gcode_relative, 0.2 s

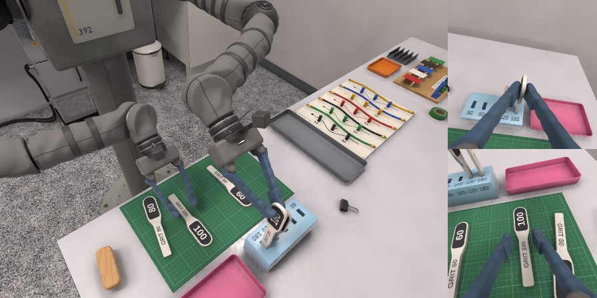R 564 -70 43, 74 -1 -67, -1 -100 0, 38. L 757 15 208, 84 -1 -54, -1 -100 1, 7. Camera 873 -235 650, -49 46 -74, 65 76 5

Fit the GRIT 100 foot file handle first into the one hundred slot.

T1 G91 G1 X0.0 Y0.9 Z-10.0 A-0.7 B0.1 C0.0 S38.2
T2 G91 G1 X-0.4 Y-0.2 Z-18.3 A0.0 B0.0 C0.0 S0.0
